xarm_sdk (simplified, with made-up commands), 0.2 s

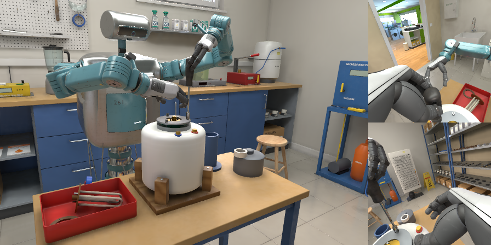R 596 -4 1091, -58 58 -57, 71 71 0, 46, tips 15 16 124, 21 77 126, 4 77 125. L 510 117 1202, -26 -48 -84, -87 49 0, 21, tips 17 -27 124, 21 -63 125, 5 -64 125. Base. Camera 1330 -410 1243, -82 51 -26, 52 85 3
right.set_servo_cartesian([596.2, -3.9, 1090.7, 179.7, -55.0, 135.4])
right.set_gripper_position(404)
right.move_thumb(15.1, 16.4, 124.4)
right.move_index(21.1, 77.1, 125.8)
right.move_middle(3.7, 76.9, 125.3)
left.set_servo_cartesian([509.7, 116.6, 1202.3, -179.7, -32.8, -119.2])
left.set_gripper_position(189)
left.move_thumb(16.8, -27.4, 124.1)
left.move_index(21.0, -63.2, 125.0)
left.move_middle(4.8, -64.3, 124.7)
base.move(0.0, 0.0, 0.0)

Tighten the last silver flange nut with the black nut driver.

right.set_servo_cartesian([596.0, -3.9, 1090.7, 179.7, -55.0, 135.4])
right.set_gripper_position(407)
right.move_thumb(15.2, 15.9, 124.3)
left.set_servo_cartesian([509.5, 116.5, 1203.3, -180.3, -32.8, -128.6])
left.set_gripper_position(57)
left.move_thumb(22.5, -79.3, 92.8)
left.move_index(19.6, -28.5, 106.1)
left.move_middle(4.4, -45.2, 116.0)
